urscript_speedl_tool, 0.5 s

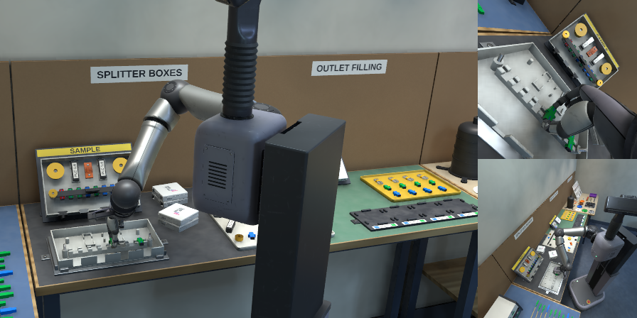R -281 813 1487, 0 100 2, -38 -2 93, 17, tips 13 19 104, 13 59 105, 5 38 52, -9 36 47. Base. Camera 857, 2 36 93, 100 -6 0

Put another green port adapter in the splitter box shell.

speedl(in_tool([0.002, 0.000, 0.005, 0.00, 0.00, 0.00]), a=5)
rq_move(252)
set_thumb([-0.002, 0.000, 0.000])
set_index([0.000, 0.000, 0.000])
set_middle([0.000, 0.000, 0.000])
set_ring([0.000, 0.000, 0.000])
set_base([0.000, 0.000, 0.000])
